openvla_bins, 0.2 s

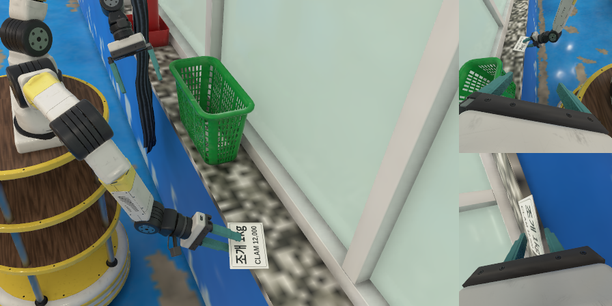R 8 264 1281, 87 34 35, -48 70 53, 45. L -278 -220 1365, 34 94 4, -94 34 -1, 110. Camera 1758, 6 -77 -64

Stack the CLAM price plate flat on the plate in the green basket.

130 128 128 130 129 129 104 128 128 128 128 128 128 255
